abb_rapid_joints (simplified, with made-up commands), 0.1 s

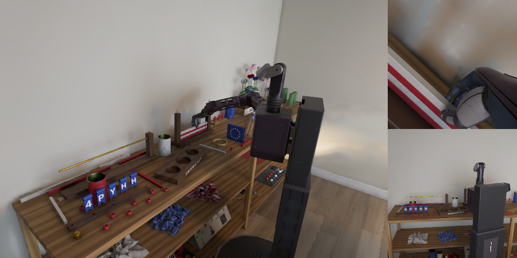R joints 96 66 -109 94 55 -43 58, 582 -338 85, 14 3 -99, 98 -17 14, 8, tips 13 27 104, 18 49 106, 3 48 105, -11 47 102, -23 44 92. Torso joints 631. Base. Camera -58 1134 701, 38 -85 -37, -91 -41 3
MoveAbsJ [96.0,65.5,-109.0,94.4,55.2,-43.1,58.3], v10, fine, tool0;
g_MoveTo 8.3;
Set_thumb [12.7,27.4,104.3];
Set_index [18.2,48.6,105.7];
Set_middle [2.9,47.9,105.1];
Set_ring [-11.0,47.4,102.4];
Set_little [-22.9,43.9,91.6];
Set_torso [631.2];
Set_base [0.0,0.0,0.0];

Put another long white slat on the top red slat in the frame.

MoveAbsJ [95.7,65.4,-109.0,94.2,55.1,-42.9,58.3], v20, fine, tool0;
g_MoveTo 0.0;
Set_thumb [13.9,39.1,100.5];
Set_index [17.0,40.6,102.4];
Set_middle [3.8,44.8,103.9];
Set_ring [-10.0,45.3,101.4];
Set_little [-22.8,43.8,91.6];
